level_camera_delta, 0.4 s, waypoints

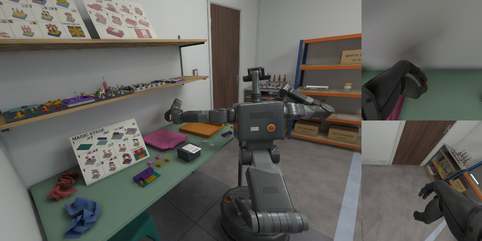R 804 515 1496, 0 100 0, 7 0 100, 44, tips 15 17 125, 24 76 125, 6 76 125, -10 40 66, -21 39 60. L -161 571 1620, 3 98 21, 98 2 -21, 7, tips 15 -34 124, 24 -55 125, 7 -58 126, -10 -42 56, -22 -41 51. Base. Camera 648, -3 34 94, 100 9 0

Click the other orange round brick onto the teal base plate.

R500500499500500500501t500500500i500500500m500500500r500501499l500500500 L490480450499534500493t501491497i499505498m500507497r499499500l501501501 B500500500
